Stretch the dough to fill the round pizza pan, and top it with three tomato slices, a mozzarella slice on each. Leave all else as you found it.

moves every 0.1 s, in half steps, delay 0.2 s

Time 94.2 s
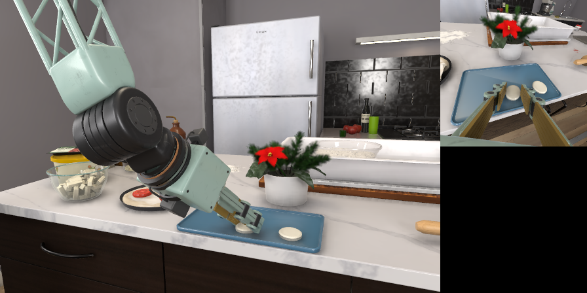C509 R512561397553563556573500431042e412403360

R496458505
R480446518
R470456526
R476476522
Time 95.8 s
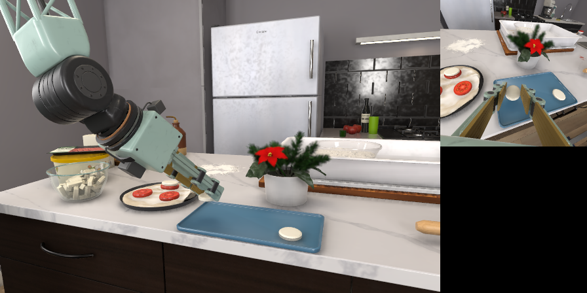C509 R489548413554563555572499430042e398387370

R417496565501496503500
R418498568500492504500
R420500569498490504500
R421502571498490504500
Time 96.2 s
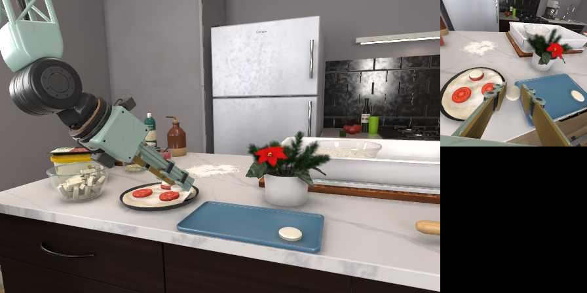C509 R472547426554564555572499431042e392380379

R422504574498490504500
R423506572500490504500
R426510569500488504500
R438522557
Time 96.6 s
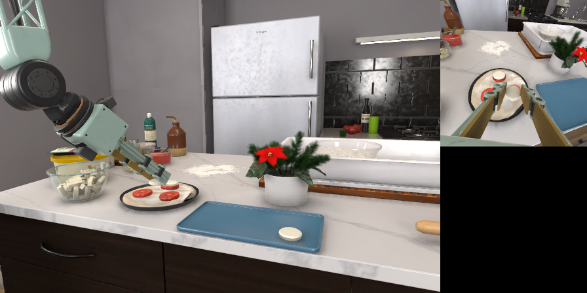C509 R455547441550565557576499435042e387377390

R454536544499492502500
R475544524
R492540510
R500524500
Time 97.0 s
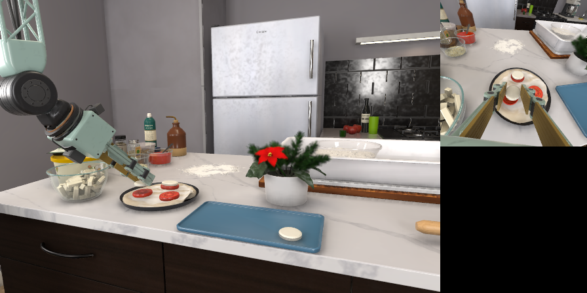C509 R444551451547567558578499438042e388378399

hold
hold
hold
hold
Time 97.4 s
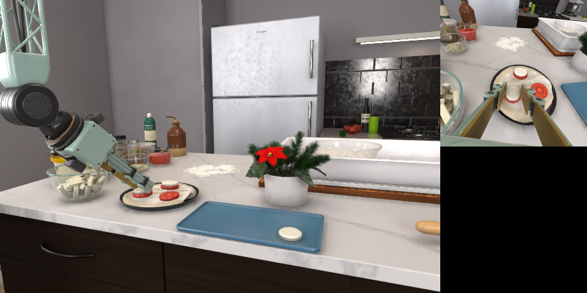C509 R443556452546566559579499439042e393383400

hold
R500500500500500500516
hold
hold
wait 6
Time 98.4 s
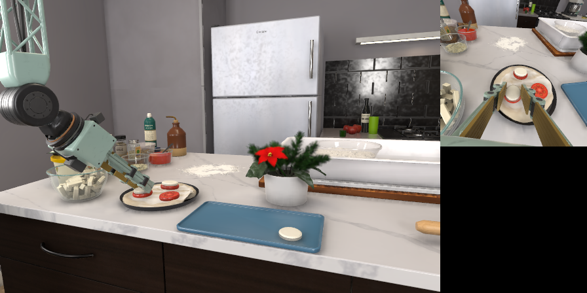C509 R443556452546567559579500439047e393383400

hold
R502492496
R502464484
R510440465
R537450446
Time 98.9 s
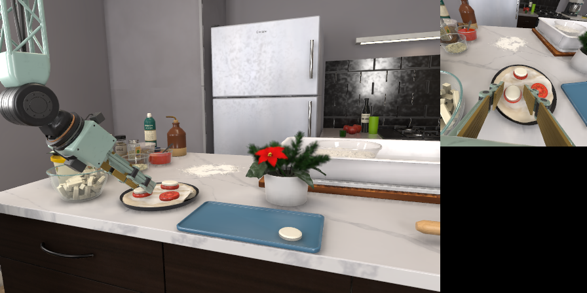C509 R443556452546567559579500439058e393382400

R572480435
R592498430
R591498427
R589498426
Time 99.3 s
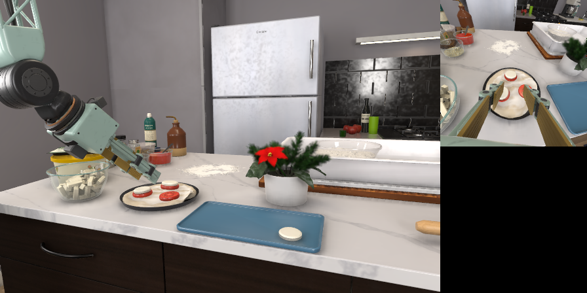C509 R451547442546567559579500439058e386376390

R591502427500502500500
R592502430
R591500431
R592502434499504497500
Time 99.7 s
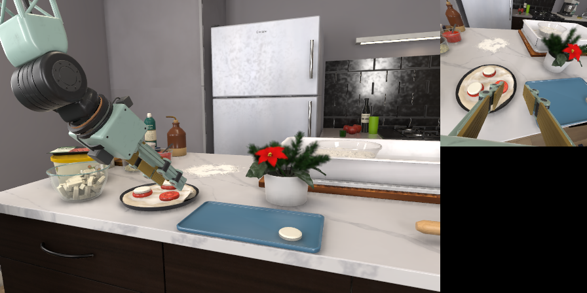C509 R467547429544567560580501440058e391380378

R592504434500506496500
R595506437502508494500
R595508437502510494503
R594510439502510496500
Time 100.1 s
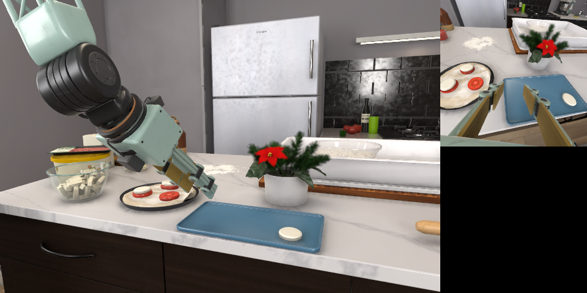C509 R486547414544567560580501440058e398386369

R596510440502510494500
R598512441502510494500
R598512441500510494500
R597512443500510494500
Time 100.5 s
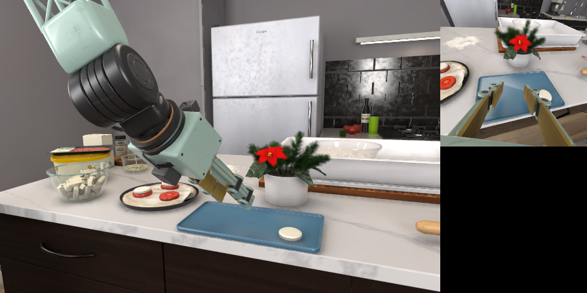C509 R508550400548565559577502436061e405395361

R587512447502510494500
R555506466
hold
hold
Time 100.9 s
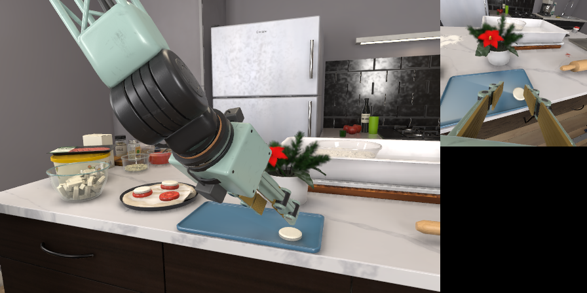C509 R527553387551564558574502433061e413406355

hold
hold
R501504503
R510522508
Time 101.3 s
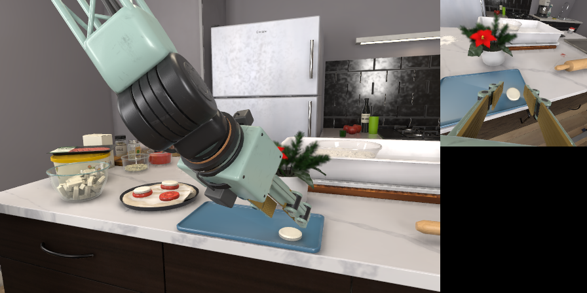C509 R530552386553563557573501432061e414407354

R517542516
R516546513
R507534505
R501516498
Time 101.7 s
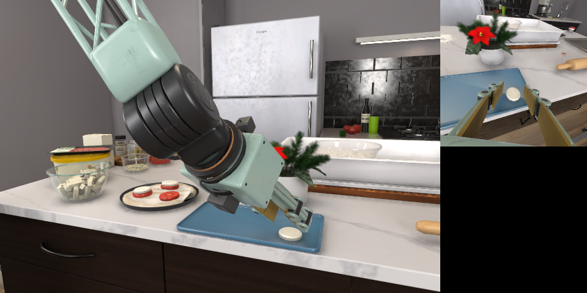C509 R531557387553563557573501432061e416410355

R500506500
hold
R500504500499502502490
R500504500499502502490
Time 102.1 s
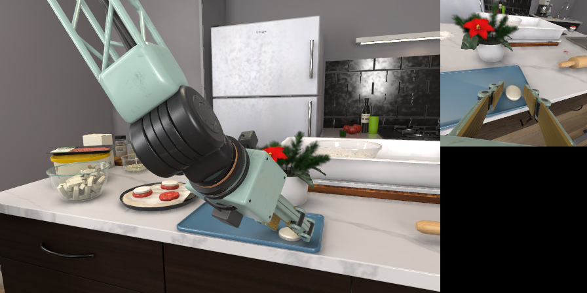C509 R532561388554562557573500432061e418413355

R500504500500500500481
R500504500500500500500
hold
hold
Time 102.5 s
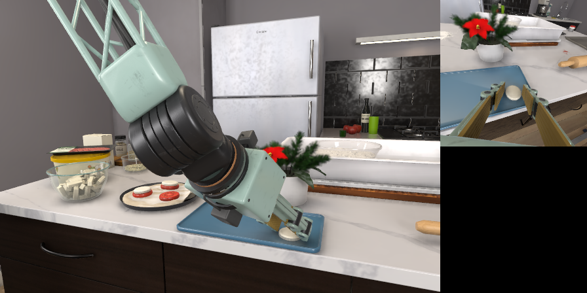C509 R532561388554562557573500431053e418413355

R500500500
R499480502
R494458504
R481446516
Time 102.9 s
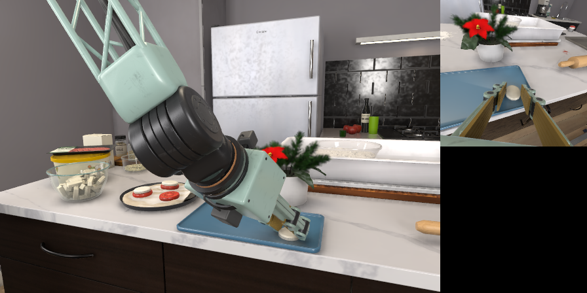C509 R532561388554562557573500431043e418413355

R470456526
R478474523
R490492509
hold
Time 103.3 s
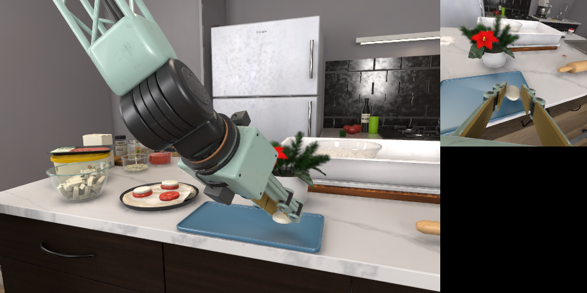C509 R529552391554562556572500431043e413405358

R500502500
hold
R491498505
R463494528
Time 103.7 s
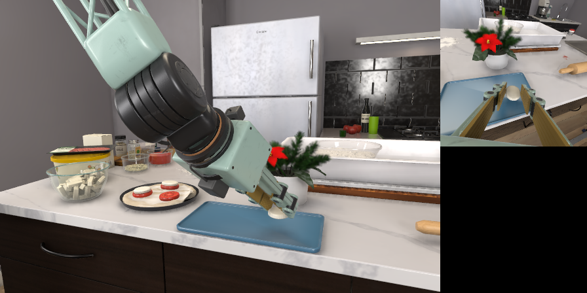C509 R528551392554563556572500431043e412404358

R430488549
R414486562
R414488562
R414490562
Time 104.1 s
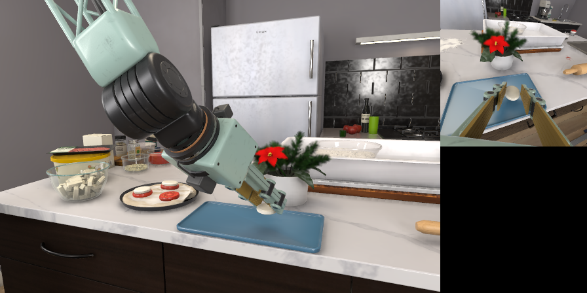C509 R520550397554562557572500431043e409400361

R413490564
R415492565
R416496567500494504500
R418498568498492504500
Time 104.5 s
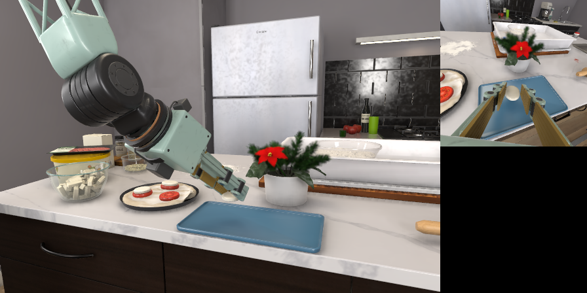C509 R503547410555562556572499430043e402390369

R419500571498490504500
R420502573498490504500
R423504572500488506500
R422506574500488506500
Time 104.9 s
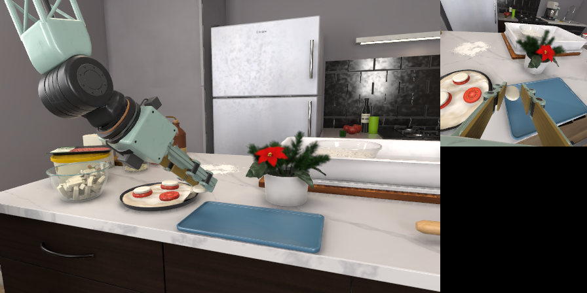C509 R485547424553563556574499432043e396384378

R426510569498490504500
R439524559499492502500
R457538543501492503500
R478546521
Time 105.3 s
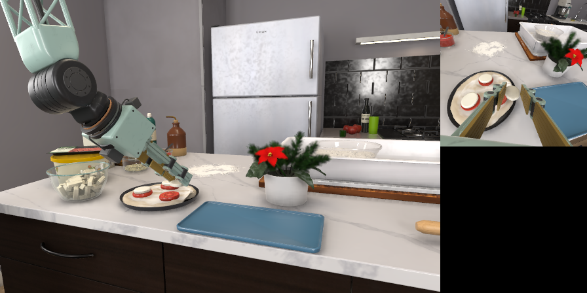C509 R470548438549565558577499437043e392380388

R493538508
R498520499
R501508498
R501500498499500502500
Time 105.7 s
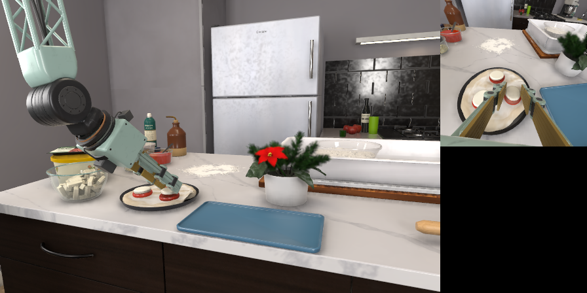C509 R464556444546565560579500439043e397385392

hold
hold
hold
hold
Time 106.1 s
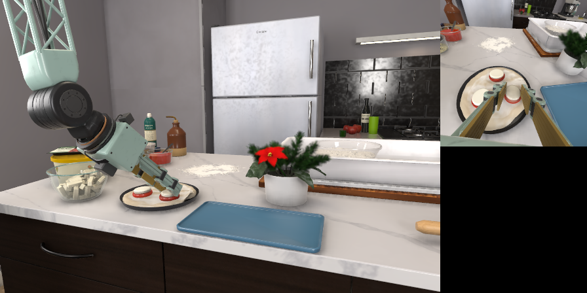C509 R464556444546566560579500439043e398386391

R500500500500500500515
hold
hold
hold
hold
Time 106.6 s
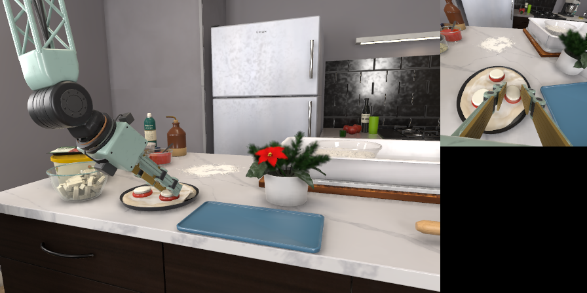C509 R464556444546566560579500439044e398386391

hold
R497490497
R490464487
R481438477500500500530
